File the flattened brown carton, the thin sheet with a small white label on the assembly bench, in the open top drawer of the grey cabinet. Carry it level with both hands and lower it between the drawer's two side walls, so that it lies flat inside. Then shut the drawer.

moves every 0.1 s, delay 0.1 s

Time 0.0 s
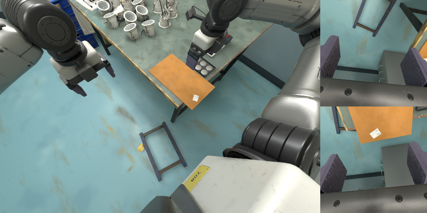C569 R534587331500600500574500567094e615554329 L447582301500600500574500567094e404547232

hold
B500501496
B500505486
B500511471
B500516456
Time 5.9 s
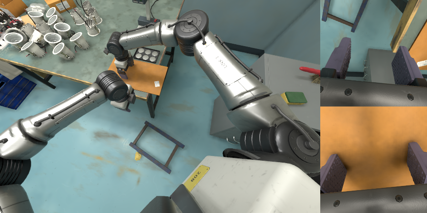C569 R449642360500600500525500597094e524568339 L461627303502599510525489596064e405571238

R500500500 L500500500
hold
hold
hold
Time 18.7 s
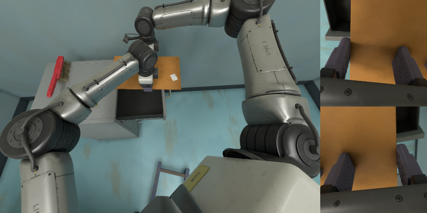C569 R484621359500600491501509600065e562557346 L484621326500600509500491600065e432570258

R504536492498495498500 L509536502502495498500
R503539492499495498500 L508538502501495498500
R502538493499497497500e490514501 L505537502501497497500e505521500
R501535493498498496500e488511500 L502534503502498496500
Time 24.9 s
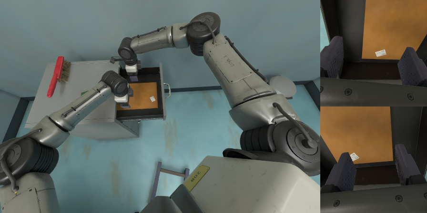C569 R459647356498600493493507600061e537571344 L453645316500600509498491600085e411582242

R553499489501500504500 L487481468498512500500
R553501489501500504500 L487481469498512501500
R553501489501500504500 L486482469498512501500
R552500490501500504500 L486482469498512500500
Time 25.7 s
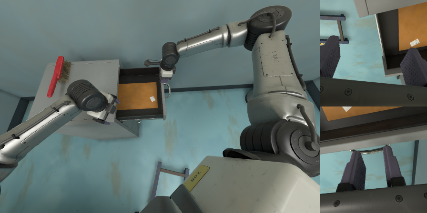C569 R502645348487599497493502600030e587568344 L442627291501600505532495595094e393571221

R541519492 L486485469498511500500e486486471
R529530494500500502500e521507490 L487489471498511500500
R515538497 L489492476498509501500
R506542499 L491495481499507501500
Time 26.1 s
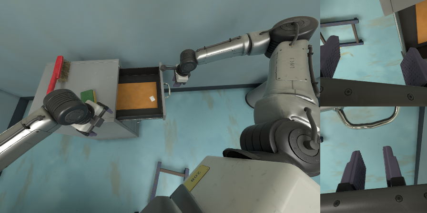C569 R522652344481598498493501600030e603571337 L436619276501600502549498587094e388565210

R502542500 L493498484499506500500
R500538500 L494499486499506500500
R500528500 L496499489499504500500
R500517500 L497499494500502500500
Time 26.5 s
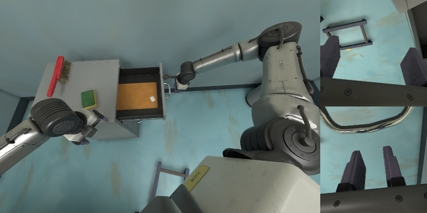C569 R523669343481598498493501600030e599577339 L433618269500600501557499582094e385564202

R501507501 L499499498500501500500
R500502501 L500500500
hold
hold
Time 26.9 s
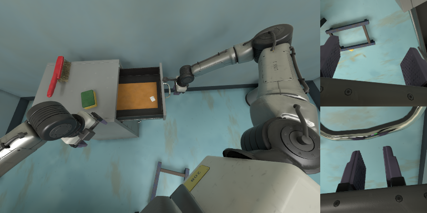C569 R523674343481598498493501600030e597579339 L432617267500600501559499581094e385564201

R496499500
R492499500501500500500
R487499501e488499505
R483499501e482498507
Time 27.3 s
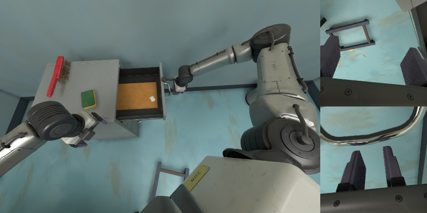C569 R521673343481598499493500600030e596579340 L432617267500600501559499581094e385564201

R479499500e480500507
R476500499
R468500498
R461500498
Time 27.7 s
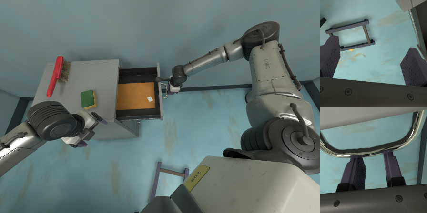C569 R512673343481598499493500600030e588579343 L432617267500600501559499581094e384564201

R454499497
R450499497
R447499497e451503505
R447499496
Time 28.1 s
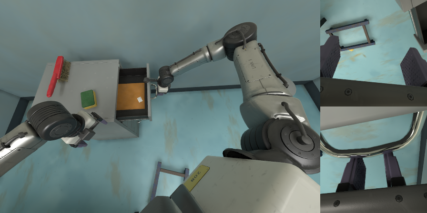C569 R494673342481598499493500600030e572581346 L432617267500600500559499581094e385564201

R448499496
R449499496
R452499497
R456500497
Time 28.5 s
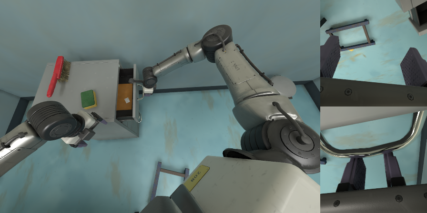C569 R473673340481598499493500600030e552584345 L432617267500600500559499581094e385564201

R463500497
R469500498
R475499498e476501494
R478500499
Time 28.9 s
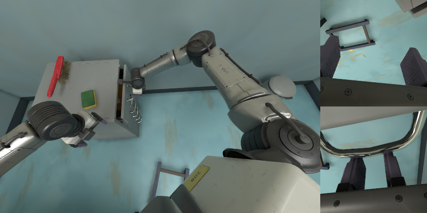C569 R458673339481598499493500600030e538587342 L432617267500600501559500581094e385564201

R483500499
R488500499
hold
hold
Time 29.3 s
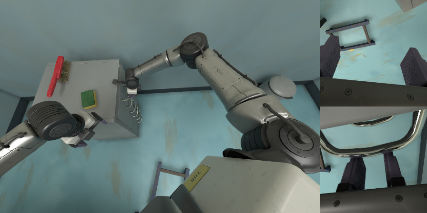C569 R451673339481598499493500600030e532587340 L432617267500600501559500581094e385564201

R501500501
hold
hold
hold
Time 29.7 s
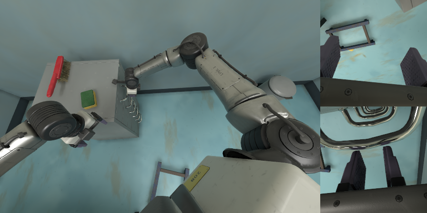C569 R451673339481598499493500600030e531587340 L432617267500600501559499581094e385564201

R498500500
R496500500
R495500499500499500500
R494500499
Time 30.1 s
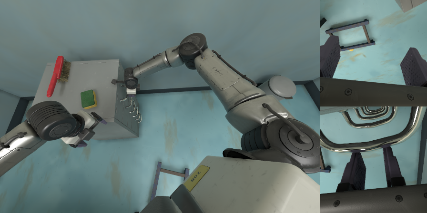C569 R450673339481598499493500600030e530587340 L432617267500600501559499581094e385564201

R494500500
R494500500
R494500500
R492500500
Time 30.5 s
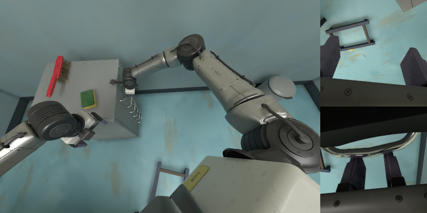C569 R449673339481598499492500600030e529588339 L432617267500600501559499581094e385564201

R489500499
R497500500
hold
hold
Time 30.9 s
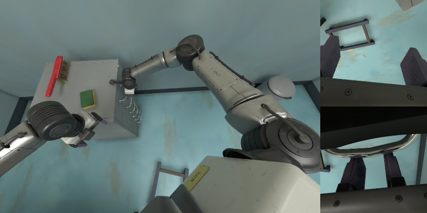C569 R448673339481598498491500600030e528588339 L432617267500600501559499581094e385564201

hold
hold
hold
R503499500500501500540
R510497500500501500540
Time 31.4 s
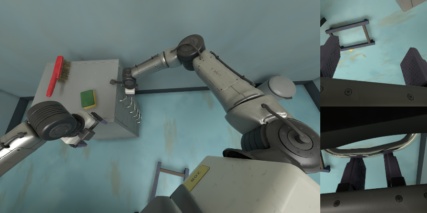C569 R449673339481598498492500600030e528588339 L432617267500600501559499581094e384564201

R523493502500500500540
R535489503500500500540
R540482503500500500540
R539475502500500500540e539479511
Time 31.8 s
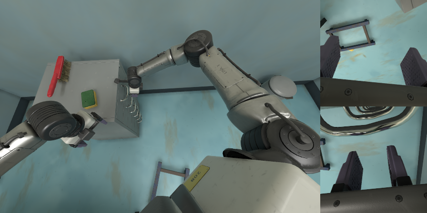C569 R455671339481598499492500600040e538585342 L432617267500600501559499581094e385564201

R534471502500500500540e538476509
R530471502500500500532
R522478501
R514486500
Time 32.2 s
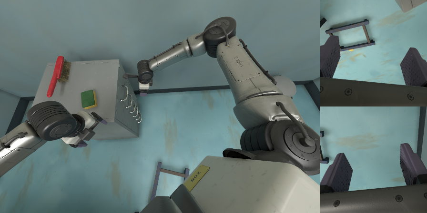C569 R472659340481598499492499600079e553576346 L432617267500600501559499581094e385564201

R506495500
R501498500
hold
hold
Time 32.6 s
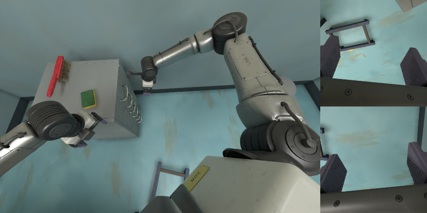C569 R476655340481598499492500600094e558574347 L432617267500600501559499581094e385564201

hold
hold
hold
hold
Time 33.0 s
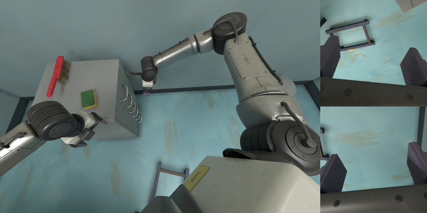C569 R476655340481598499492500600094e558574347 L432617267500600501559499581094e385564201

hold
hold
hold
hold
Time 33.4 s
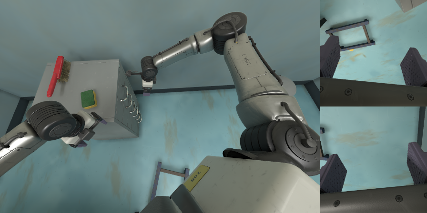C569 R476655340481598499492500600094e558574347 L432617267500600501559499581094e385564201

done
